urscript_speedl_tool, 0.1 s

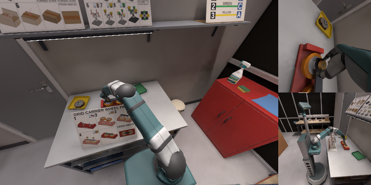R -319 704 628, 22 94 25, -91 10 41, 27, tips 15 18 125, 15 76 126, 6 43 74. Base. Camera 792, 0 69 72, 100 0 0

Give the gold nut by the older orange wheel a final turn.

speedl(in_tool([0.005, 0.002, 0.001, 0.01, -0.37, -0.44]), a=5)
rq_move(182)
set_thumb([0.000, 0.000, 0.000])
set_index([0.000, 0.000, 0.000])
set_middle([0.000, 0.000, 0.000])
set_base([0.000, 0.000, 0.00])
